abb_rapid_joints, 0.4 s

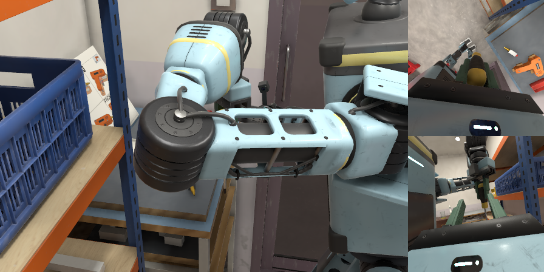R joints 6 19 -30 130 -58 42 -86, 259 9 1135, 6 87 48, 100 -9 3, 52. L joints 108 40 -75 131 -70 101 139, 289 145 1154, -3 1 -100, 72 -70 -3, 29. Torso joints 508. Base. Camera 101 874 1571, 27 -83 -49, -95 -31 0
T_ROB_R: MoveAbsJ [5.7,19.4,-29.6,129.6,-57.8,41.6,-86.0], vmax, fine, tool0;
T_ROB_R: g_MoveTo 51.9;
T_ROB_L: MoveAbsJ [107.8,40.2,-75.2,130.7,-70.2,101.4,139.1], vmax, fine, tool0;
T_ROB_L: g_MoveTo 29.3;
Set_torso [507.7];
Set_base [0.0,0.0,0.0];

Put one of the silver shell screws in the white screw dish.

T_ROB_R: MoveAbsJ [5.6,19.4,-29.6,129.7,-57.8,41.6,-86.0], vmax, fine, tool0;
T_ROB_L: MoveAbsJ [107.9,40.2,-75.2,130.7,-70.1,101.4,139.3], vmax, fine, tool0;
T_ROB_L: g_MoveTo 0.1;
Set_base [16.3,63.9,4.3];
